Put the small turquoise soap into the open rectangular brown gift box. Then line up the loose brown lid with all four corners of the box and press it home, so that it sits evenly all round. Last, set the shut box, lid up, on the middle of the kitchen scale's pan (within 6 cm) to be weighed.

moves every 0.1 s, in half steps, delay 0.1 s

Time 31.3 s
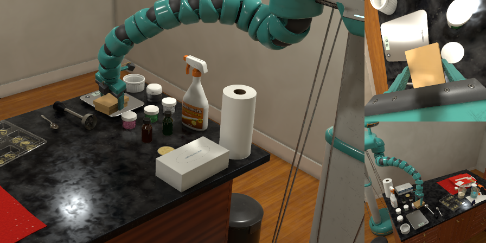C529 R444744731496591541578528445080e489650695

R500500602499480502500e534540589
R495504598501484503500e522540578
R494510588501486503500e512542564
R498516564501490503500e505536545
R498520537501494503500e496528526
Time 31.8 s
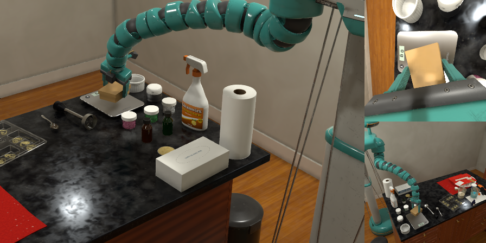C529 R443746754490591540586528457080e494657711

R501516517e492520509
R502514501
R502508497
hold
R502498497500500500500
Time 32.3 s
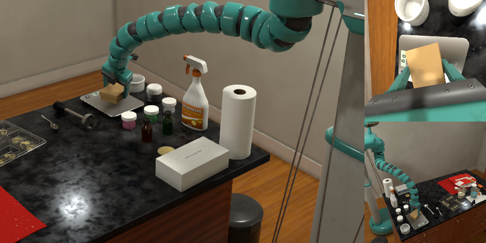C529 R442750760488591540586529459080e494661714

hold
hold
hold
R498508499
R496518500
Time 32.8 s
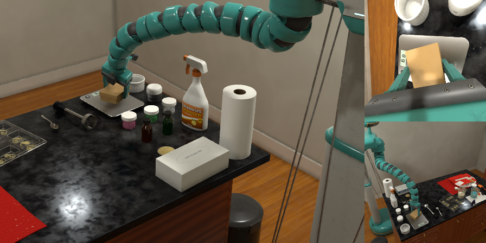C529 R442750759488591540586529459080e494662714

R497524498
R499518502
R500512500
R502510497
R504504498
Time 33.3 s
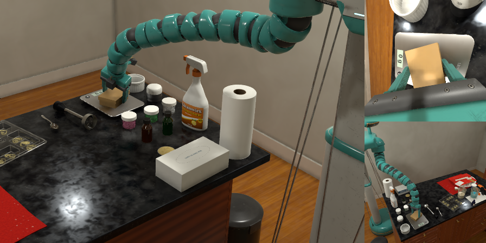C529 R441756760488591539586529459080e493668713

hold
hold
R503500499500500500513
hold
hold
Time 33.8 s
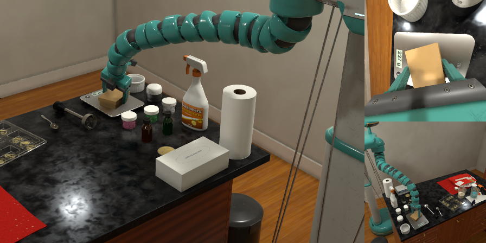C529 R441756759488591540587529459080e493669713

hold
hold
hold
R504490498
R508478495
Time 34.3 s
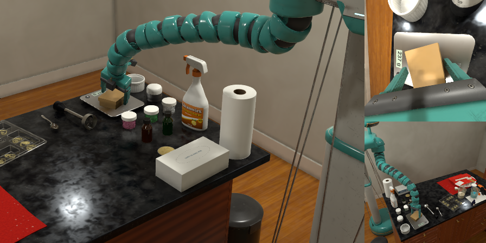C529 R441756760489591540587529459092e493669713

R510458495e505460503
R514442492
R516434493e509442501
R510434495e521464504
R508442495e526486507
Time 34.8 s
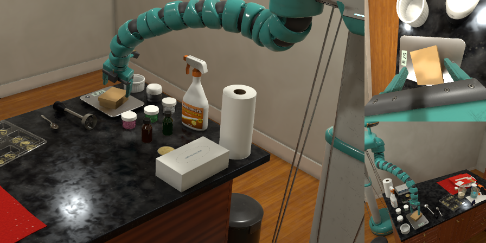C529 R444745758488591540586529459093e496654713

R504450498e521498508
R499466497e515508507
R501480498e510514506
R499488497
hold
